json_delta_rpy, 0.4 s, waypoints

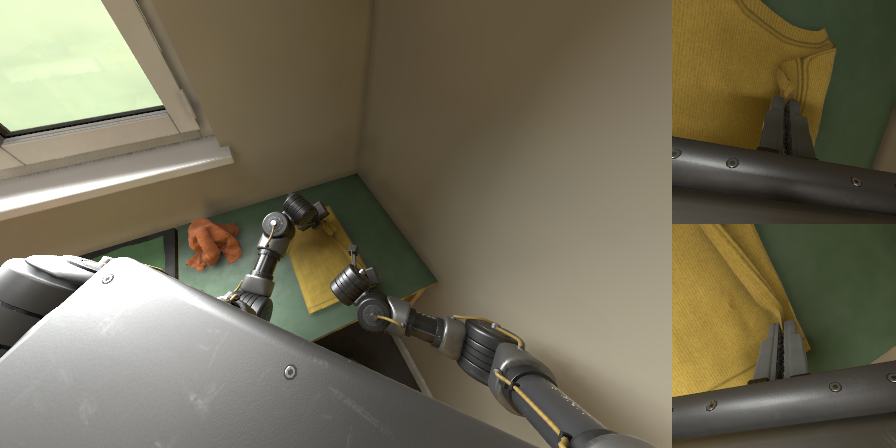R 432 54 31, 53 -10 -84, 48 -79 39, 4. L 577 281 46, 51 -1 -86, 66 -63 40, 4. Base. Head 22 53. Camera 119 28 716, 56 23 -80, 37 -93 0

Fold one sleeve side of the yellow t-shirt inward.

{"right": {"position": {"x": -0.8, "y": 1.0, "z": -3.5}, "rotation": {"roll": -0.9, "pitch": -0.8, "yaw": 0.0}, "grip": 0.04}, "left": {"position": {"x": -1.3, "y": 0.9, "z": -10.4}, "rotation": {"roll": -1.0, "pitch": -1.2, "yaw": 0.0}, "grip": 0.05}, "head": {"pan": -0.1, "tilt": 0.0}}
